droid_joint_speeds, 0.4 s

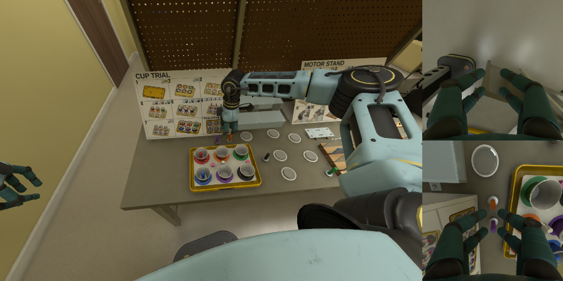R joints 98 46 -109 92 -85 76 55, 514 -228 89, 0 0 -100, -98 18 0, 17, tips 19 -17 131, 19 16 131, -19 16 131, -19 -16 131. L joints 82 87 -78 109 -89 94 32, 409 420 161, 0 0 -100, 98 17 0, 24, tips 19 20 131, 19 -20 131, -19 -20 131, -19 20 131. Torso joints 674. Base. Head -18 52. Camera 125 -22 567, 58 -19 -79, -31 -95 0

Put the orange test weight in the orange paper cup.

[-0.07, -0.03, -0.02, -0.03, -0.04, -0.07, 0.01, 0.80, 0.000, -0.007, 0.000, 0.000, 0.008, 0.000, 0.000, 0.007, 0.001, 0.000, -0.008, 0.001, 0.00, 0.00, 0.00, 0.00, 0.00, 0.00, 0.00, 0.79, 0.000, 0.000, 0.000, 0.000, 0.000, 0.000, 0.000, 0.000, 0.000, 0.000, 0.000, 0.000, 0.000, 0.000, 0.000, 0.000, 0.00, 0.00]
